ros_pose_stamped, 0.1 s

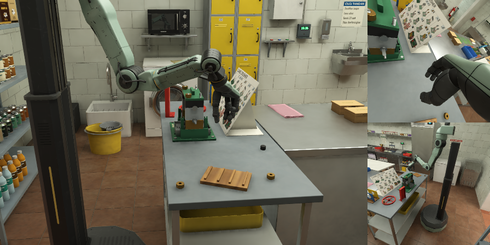R 591 -137 1030, -7 -8 -99, 76 64 -11, 48, tips 19 23 148, 31 90 150, 8 90 150, -13 48 79. Base. Camera 323 -1390 1460, 8 94 -33, 100 -9 0
pose: {position: {x: 0.5914, y: -0.1367, z: 1.0297}, orientation: {x: -0.420, y: -0.906, z: 0.052, w: 0.015}}
gripper: {position: 0.0482}
thumb: {thumb_x: 0.0193, thumb_y: 0.0225, thumb_z: 0.1483}
index: {index_x: 0.0308, index_y: 0.0898, index_z: 0.1499}
middle: {middle_x: 0.0081, middle_y: 0.0898, middle_z: 0.1496}
ring: {ring_x: -0.0135, ring_y: 0.0485, ring_z: 0.0793}
base: {forward: 0.0000, left: 0.0000, turn_left: 0.000}

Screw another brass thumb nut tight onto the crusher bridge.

pose: {position: {x: 0.5683, y: -0.1685, z: 1.0164}, orientation: {x: -0.410, y: -0.911, z: 0.045, w: 0.014}}
thumb: {thumb_x: 0.0194, thumb_y: 0.0223, thumb_z: 0.1483}
index: {index_x: 0.0308, index_y: 0.0897, index_z: 0.1499}
middle: {middle_x: 0.0082, middle_y: 0.0892, middle_z: 0.1496}
ring: {ring_x: -0.0135, ring_y: 0.0485, ring_z: 0.0790}
base: {forward: 0.0002, left: 0.0000, turn_left: 0.000}
